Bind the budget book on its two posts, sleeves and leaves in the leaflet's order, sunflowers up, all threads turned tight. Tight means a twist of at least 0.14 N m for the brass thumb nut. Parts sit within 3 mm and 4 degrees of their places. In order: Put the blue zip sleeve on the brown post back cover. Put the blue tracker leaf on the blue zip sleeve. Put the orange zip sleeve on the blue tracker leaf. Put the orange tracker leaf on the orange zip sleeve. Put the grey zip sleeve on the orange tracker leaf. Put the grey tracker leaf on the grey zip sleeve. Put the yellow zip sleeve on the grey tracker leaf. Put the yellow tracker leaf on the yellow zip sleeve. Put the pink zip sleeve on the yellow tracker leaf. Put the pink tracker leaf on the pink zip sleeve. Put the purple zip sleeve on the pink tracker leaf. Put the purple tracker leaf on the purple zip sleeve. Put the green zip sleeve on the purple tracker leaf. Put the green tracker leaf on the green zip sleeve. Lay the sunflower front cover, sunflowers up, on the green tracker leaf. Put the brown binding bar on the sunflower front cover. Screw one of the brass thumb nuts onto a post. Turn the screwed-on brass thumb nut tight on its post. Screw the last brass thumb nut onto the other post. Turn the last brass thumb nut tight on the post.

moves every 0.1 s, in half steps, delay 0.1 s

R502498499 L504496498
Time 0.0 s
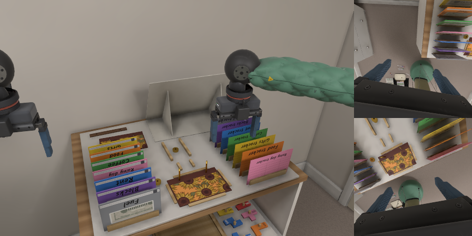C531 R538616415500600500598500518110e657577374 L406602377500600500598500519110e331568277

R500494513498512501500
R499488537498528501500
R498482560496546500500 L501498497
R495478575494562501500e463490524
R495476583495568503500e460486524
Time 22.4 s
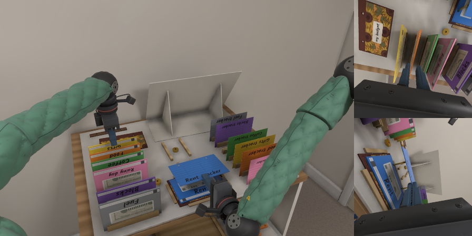C531 R519655416464509593497400508000e620569417 L441640443501600500536500407016e414577318

hold
hold
hold
hold
R503496501 L504496500
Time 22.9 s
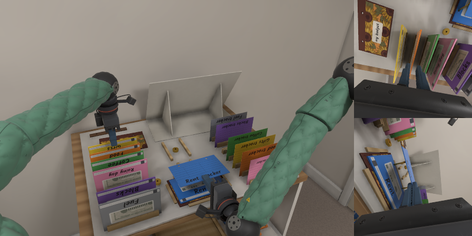C531 R519656416464508593496400508000e619569417 L441641443500600500536500407016e414577319

R505496502 L506496499
hold
hold
L502496499
R501498497 L502498499
R503504496 L504504498
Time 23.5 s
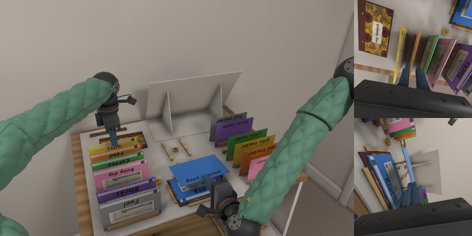C531 R519656417464508593496400508000e620569417 L441641443500600500536500407016e414577319

R503510496 L504510498
R504514498e503530510 L502516499
R504516498498500501500e511542512 L502518499
R502522499496500500500e520554516 L504518498
R503526501495500498500e519548515 L504516498
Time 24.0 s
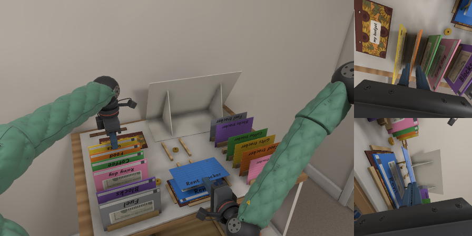C531 R519659416464509593497400508000e620574419 L441645443500600500536500407016e414579319

R503530501492500498500e507534508 L502514499
R501528497492498498500 L502514499
R501524497495498498500 L501512497
R502516499495500498500 L504508498
R502506499 L504502498
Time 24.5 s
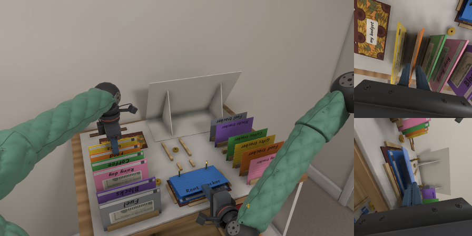C531 R519667416463516592494401514000e623582421 L441650443500600500536500407016e413581319

hold
hold
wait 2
R502498499500500500516 L502496499500498500484
hold
hold
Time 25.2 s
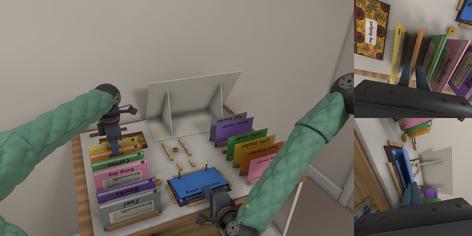C531 R519668416464517592494402516000e623582421 L441650443500600500537500407016e413581319

hold
R504496495 L504492498
R510492481 L506470499e513494516
R519486467 L512444501501502502500e516482516
R527464470494500497500 L530422504505502502500e518474517
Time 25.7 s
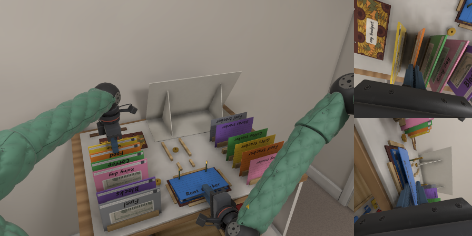C531 R520668415464518592494402516016e623582421 L442648443500600500537500407003e413580319

R533440482485500494500e553452494 L548412508509500504500e522468515
R537424496480500493500e577438488 L562408510512500505500e526464518
R538418507477500492500e595432483 L568410509515500506500
R542422514474500489500e603436476 L573420501520500507500
R544428519471500488500e609440471 L578436492525500509500
